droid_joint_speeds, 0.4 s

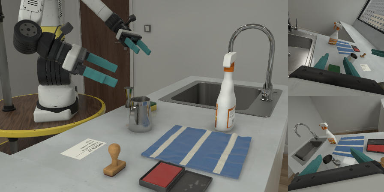R joints 94 -7 -5 138 70 74 53, 268 -472 217, 90 -6 -44, -16 -97 -18, 110. L joints 1 -3 13 138 85 41 66, 456 -95 245, 34 -82 -46, -87 -47 18, 57. Camera 153 -1317 378, 24 94 -26, 97 -25 0

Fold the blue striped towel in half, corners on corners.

[-0.17, 0.07, 0.25, -0.20, -0.08, -0.61, 0.50, 0.60, -0.41, 0.39, 0.37, -0.13, 0.90, -0.84, -0.51, 0.76]
